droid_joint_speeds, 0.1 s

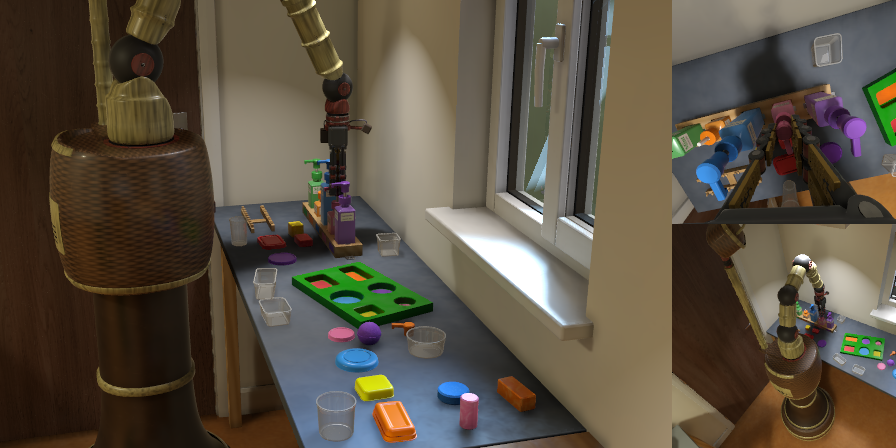R joints -7 25 42 86 0 26 -155, 569 65 942, -1 0 -100, -31 -95 0, 23. Torso joints 394. Camera -247 -2188 1633, 32 89 -32, 94 -34 0

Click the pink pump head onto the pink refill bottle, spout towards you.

[0.00, 0.04, 0.01, -0.03, 0.00, -0.02, 0.00, 0.89, 0.000]
